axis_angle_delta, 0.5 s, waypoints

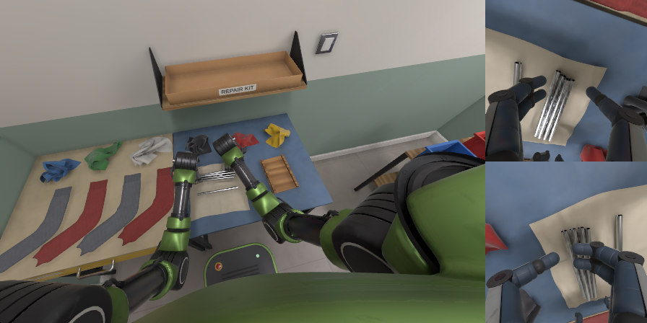R 559 -60 831, -10 0 -99, -97 22 10, 17, tips 0 -18 129, 12 17 131, -12 17 130. L 546 115 831, 1 -1 -100, 99 17 0, 60, tips 0 40 145, 12 -38 147, -12 -38 147. Base. Camera 100 -16 1604, 51 -12 -85, -23 -97 0

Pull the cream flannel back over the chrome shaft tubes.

right position: 0.3 -0.5 0.3; rotation: -0.20 -0.73 -0.65 2.5; gripper: 2.5; thumb: 0.0 -0.7 0.6; index: 0.0 0.7 0.6; middle: 0.0 0.7 0.6
left position: 0.3 0.2 0.1; rotation: 0.38 -0.02 0.92 2.4; gripper: 6.0; thumb: 0.0 0.0 0.0; index: 0.0 0.0 0.0; middle: 0.0 0.0 0.0
base: 0.0 0.0 0.0
